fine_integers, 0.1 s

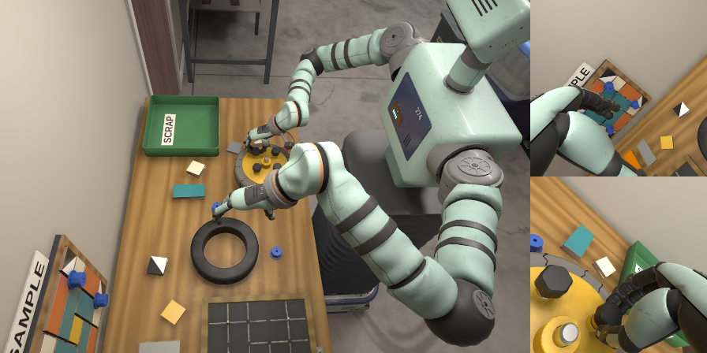R 422 -121 1007, 0 0 -100, 98 -20 0, 21, tips 13 23 104, 20 57 105, 5 56 105. L 487 278 1310, 0 0 -100, -100 0 0, 81, tips 13 10 103, 20 -89 104, 5 -89 105. Base. Camera 523 581 1898, -11 -55 -83, -99 7 9
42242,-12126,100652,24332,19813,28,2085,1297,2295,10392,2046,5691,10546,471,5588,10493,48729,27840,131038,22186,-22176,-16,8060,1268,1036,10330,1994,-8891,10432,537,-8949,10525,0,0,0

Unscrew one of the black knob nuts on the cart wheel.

42239,-12196,100609,18919,25146,-58,605,1387,3823,9948,1885,4741,10254,481,4793,10195,48742,27761,131046,22197,-22182,-14,8060,1268,1034,10330,1993,-8889,10432,536,-8949,10525,-9,5,0
